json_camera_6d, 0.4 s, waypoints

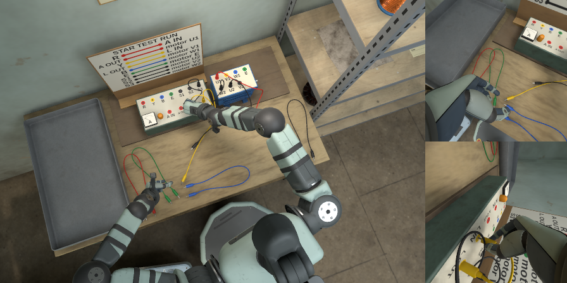R -88 -163 1401, -4 -51 86, -100 6 -1, 2, tips 13 29 105, 13 49 106, 6 38 53, -8 36 47. L -174 154 1258, 67 -18 72, 73 4 -68, 18, tips 12 -18 104, 13 -61 105, 6 -36 62, -8 -34 55. Base. Camera 2268, 0 -24 -97
{"right": {"position": [-0.088, -0.163, 1.401], "rotation": [0.046, 0.858, 0.512, -0.998, 0.058, -0.009], "gripper": 0.002, "thumb": [0.013, 0.029, 0.105], "index": [0.013, 0.049, 0.106], "middle": [0.006, 0.038, 0.053], "ring": [-0.008, 0.036, 0.047]}, "left": {"position": [-0.174, 0.154, 1.258], "rotation": [-0.095, -0.982, -0.162, 0.733, 0.041, -0.679], "gripper": 0.018, "thumb": [0.012, -0.018, 0.104], "index": [0.013, -0.061, 0.105], "middle": [0.006, -0.036, 0.062], "ring": [-0.008, -0.034, 0.055]}, "base": [0.000, 0.000, 0.000]}

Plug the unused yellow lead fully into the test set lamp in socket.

{"right": {"position": [-0.089, -0.159, 1.404], "rotation": [0.044, 0.858, 0.511, -0.998, 0.056, -0.008], "gripper": 0.000, "thumb": [0.015, 0.050, 0.097], "index": [0.017, 0.028, 0.097], "middle": [0.006, 0.037, 0.053], "ring": [-0.008, 0.036, 0.047]}, "left": {"position": [-0.174, 0.154, 1.258], "rotation": [-0.095, -0.982, -0.161, 0.733, 0.041, -0.679], "gripper": 0.018, "thumb": [0.012, -0.018, 0.104], "index": [0.013, -0.061, 0.105], "middle": [0.006, -0.036, 0.062], "ring": [-0.008, -0.033, 0.055]}, "base": [0.000, 0.000, 0.000]}
